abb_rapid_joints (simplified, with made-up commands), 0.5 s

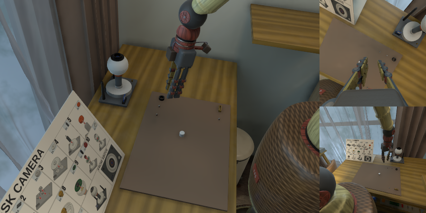R joints 30 1 49 93 10 32 -60, 487 -234 178, 13 4 -99, 37 -93 1, 33. Torso joints 272. Camera 541 537 829, -2 -72 -69, -100 -4 6
MoveAbsJ [30.2,0.8,49.1,92.9,10.4,32.3,-60.3], v10, fine, tool0;
g_MoveTo 32.9;
Set_torso [271.5];

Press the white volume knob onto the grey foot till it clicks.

MoveAbsJ [29.0,-2.6,60.7,98.1,24.2,19.0,-73.4], v300, fine, tool0;
